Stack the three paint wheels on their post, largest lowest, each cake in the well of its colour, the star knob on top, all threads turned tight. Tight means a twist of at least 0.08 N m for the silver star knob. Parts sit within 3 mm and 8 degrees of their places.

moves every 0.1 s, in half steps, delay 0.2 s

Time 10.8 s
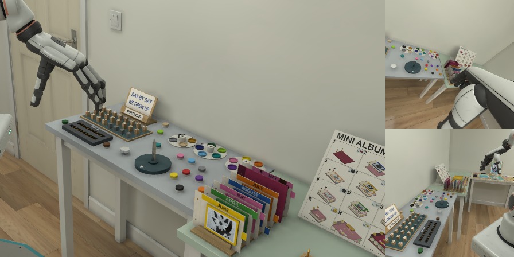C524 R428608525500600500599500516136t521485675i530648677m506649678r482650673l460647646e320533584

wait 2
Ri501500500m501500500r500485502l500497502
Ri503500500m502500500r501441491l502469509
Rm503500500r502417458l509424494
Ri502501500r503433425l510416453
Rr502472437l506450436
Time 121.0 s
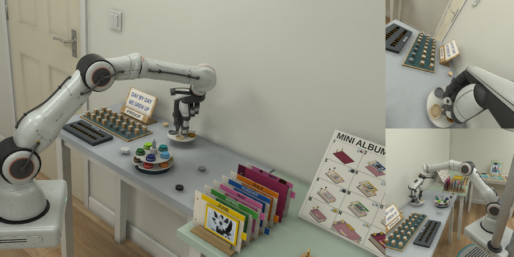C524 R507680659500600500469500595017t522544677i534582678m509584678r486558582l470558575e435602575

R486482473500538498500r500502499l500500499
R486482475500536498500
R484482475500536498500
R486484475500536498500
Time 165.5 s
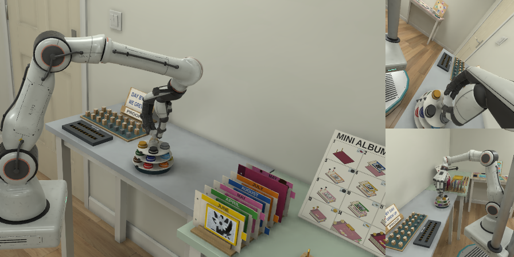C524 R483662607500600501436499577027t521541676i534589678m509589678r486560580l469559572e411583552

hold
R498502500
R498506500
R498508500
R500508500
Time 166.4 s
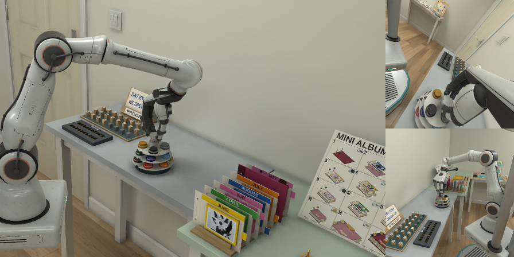C524 R483665607500600500436500577028t522540676i534589678m509589678r485561580l469559572e411583553

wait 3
R500498496
hold
R500500496t501510498i499495499
Rt501511498m500494498
Rt501512497i499493498
Rm500493498
R500500496500508500500t501514497i499492498m499492497
R500498496500522500500t501515497m499491497
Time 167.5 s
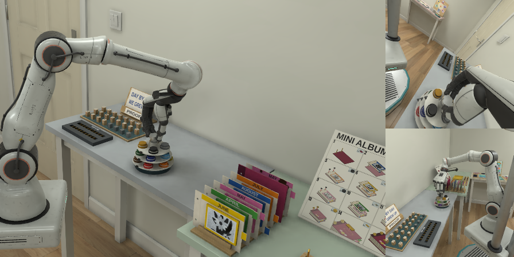C524 R483665607500600500436500577027t522541676i534590678m509589678r485561580l469559572e411583553

R498498494500542498500i498492498
R498500494500562498500t501515496i498491497
R498498494500576498500
R498498494500584498500
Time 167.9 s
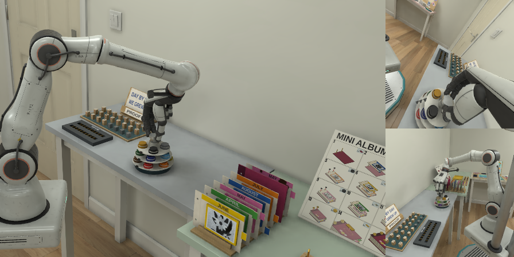C524 R483665607500600500450500587026t521542676i534590678m508589678r485561580l469559572e407581551

R496500496500584496500
R496498496502578496500
R496498496502568496500
R496498496500564496500
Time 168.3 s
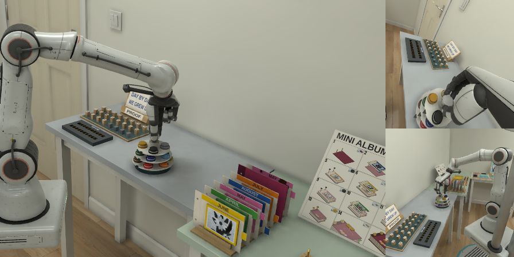C524 R482665607499600499508501600026t521542676i533590678m508589678r485561580l469559572e389578545

R496500496500558498500
R498500496500550498500
R498500496500546498500
R496500498500544498500
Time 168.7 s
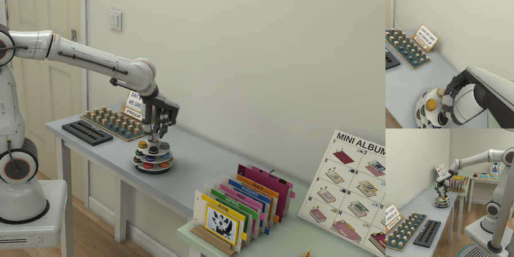C524 R482665607499600500554500584026t521542676i534590678m508590678r485561580l469559572e375578541

R496500498498542498500
R496500498498542498500
R498500498500542498500
R498500498500542500500
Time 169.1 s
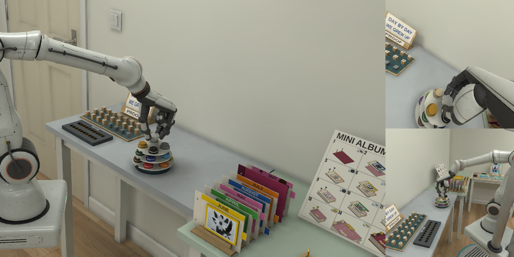C524 R482665606500600500579500561026t522543676i534590678m508590678r485561580l469559572e369579537

R498500500498542500500
R498500500498542500500
R498500500498548500500
R498500500500556500500
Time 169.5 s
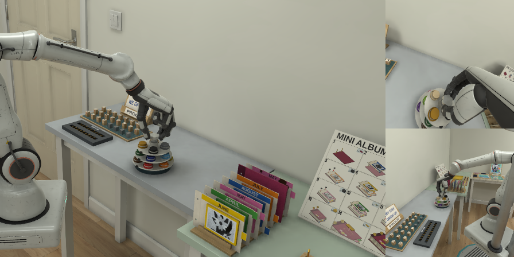C524 R482665607500600500594500533026t522542676i534590678m508589678r485561580l469559572e369579534

R498498500500562498500
R500498500498568500500
R500500502498582500500
R500500502498594500500
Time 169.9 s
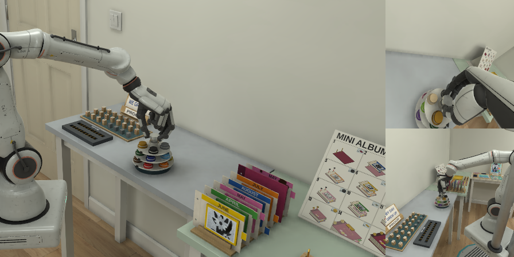C524 R482665607500600501600500492026t521542676i534590678m508589678r485561580l469559572e374579535

R502498502498602502500
R502498502498604502500
R502500500498606502500
R502498500498606502500
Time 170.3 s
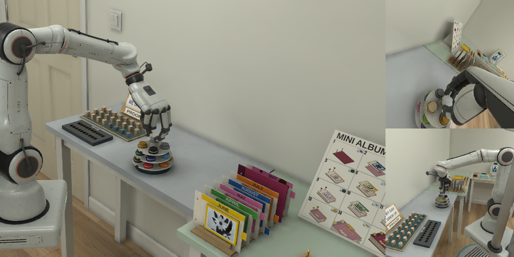C524 R482665607501600501572500431026t521542676i533589678m508589678r485561580l469559572e388578549

R504498500500606502500
R504500500500608500500
R504500498500606500500
R504500498500606502500
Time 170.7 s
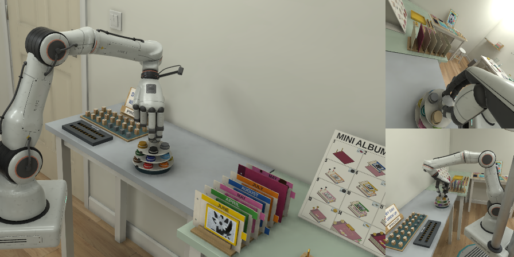C524 R482666607501600500500500400026t520542676i533589678m508589678r485561580l469559572e406584567

R504500496502608502500
R504500496502606500500t504515497m500490496
R502498496502596500500
R502498496502584500500
